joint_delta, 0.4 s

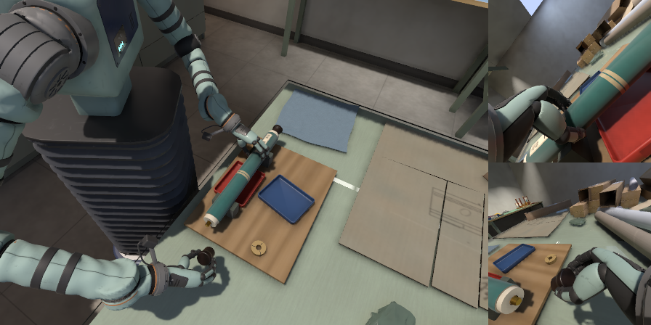R joints -35 39 4 103 109 -30 9, 261 -372 76, 32 76 -57, 85 -49 -17, 26, tips 13 20 104, 17 59 105, 3 58 104. L joints 23 20 -67 96 -14 -53 80, 392 -43 71, 37 -20 -91, -79 45 -42, 39, tips 12 -13 104, 17 -64 105, 3 -65 105. Torso joints 329. Base. Camera 336 -618 753, 2 63 -78, 100 1 3

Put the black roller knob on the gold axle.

R504365550422725350380485t502521494i500485496m500495498 L500499500499499500501485t504461485i500527492m501515495 B500500500
